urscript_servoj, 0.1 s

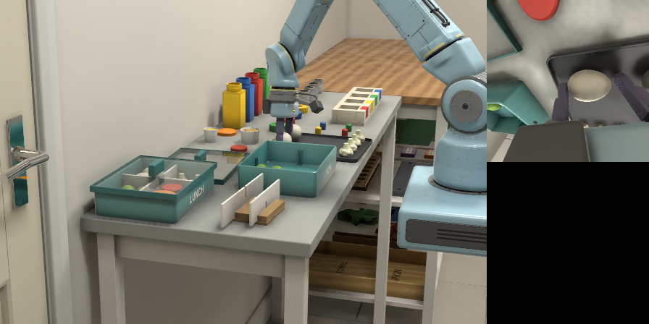R joints 18 38 -6 112 11 43 -49, 502 -144 34, 0 18 -98, -5 -98 -18, 64. Torso joints 521. Base. Camera 54 1686 516, 27 -92 -28, -96 -28 0
servoj([0.3094, 0.6552, -0.1010, 1.9494, 0.1960, 0.7454, -0.8557])
rq_move(28)
set_torso([0.521])
set_base([0.000, 0.000, 0.0000])

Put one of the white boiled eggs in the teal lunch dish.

rq_move(67)
